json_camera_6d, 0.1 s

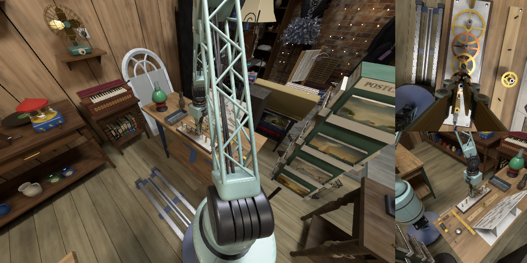R 12 -9 1019, 0 71 70, 67 -52 53, 11. Base. Camera 1598, 0 -71 -70
{"arm": {"position": [0.012, -0.009, 1.019], "rotation": [-0.740, -0.469, 0.482, 0.672, -0.519, 0.528], "gripper": 0.011}, "base": [0.000, 0.000, 0.000]}

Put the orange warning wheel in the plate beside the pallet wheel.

{"arm": {"position": [0.012, 0.001, 1.030], "rotation": [-0.741, -0.471, 0.479, 0.672, -0.521, 0.526], "gripper": 0.000}, "base": [0.000, 0.000, 0.000]}
